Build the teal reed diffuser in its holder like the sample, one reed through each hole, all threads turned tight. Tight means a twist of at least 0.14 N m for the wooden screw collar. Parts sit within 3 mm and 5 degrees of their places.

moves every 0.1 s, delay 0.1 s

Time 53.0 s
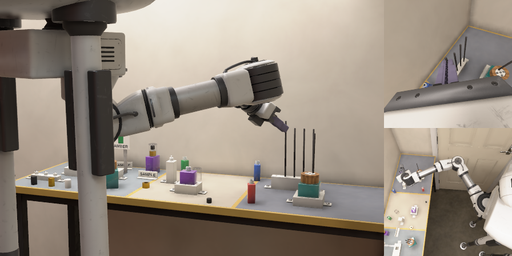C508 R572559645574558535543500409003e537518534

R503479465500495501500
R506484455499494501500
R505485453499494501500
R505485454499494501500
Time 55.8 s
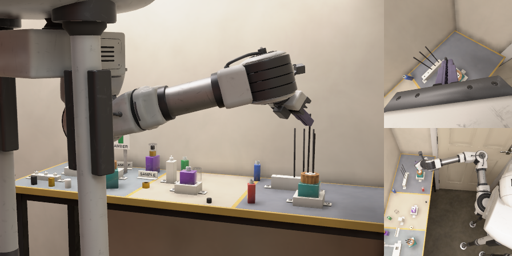C508 R582553609566560545556500417003e536515491

R500532500
R499520500
R499508500
hold
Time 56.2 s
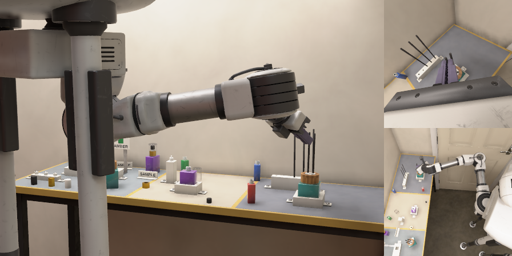C508 R582565608566560545556500417003e538522491

hold
hold
R500500500500500500525
hold
hold
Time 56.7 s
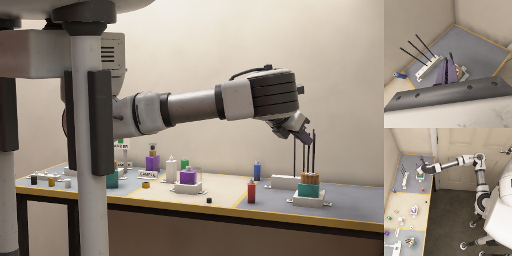C508 R582565608566560545556500417003e538522492

hold
hold
hold
R496491500
